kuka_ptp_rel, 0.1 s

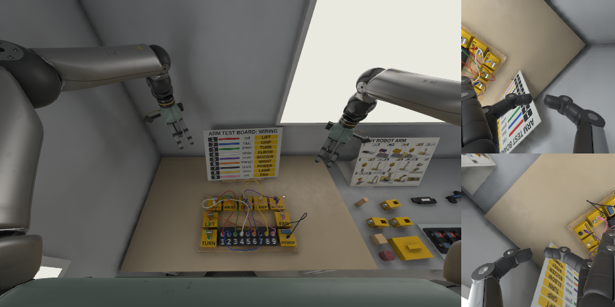R joints 108 48 -122 71 -76 18 -32, 601 -438 290, 0 1 -100, -81 58 1, 16, tips 0 -18 129, 23 102 130, 0 16 131, -23 102 130. L joints 111 23 -124 67 -74 28 -13, 659 238 340, 0 -1 -100, 82 57 0, 16, tips 0 18 129, 23 -103 129, 0 -16 131, -23 -103 129. Torso joints 839. Base. Head 0 49. Camera 135 -1 802, 66 0 -75, 0 -100 0

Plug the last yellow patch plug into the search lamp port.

END
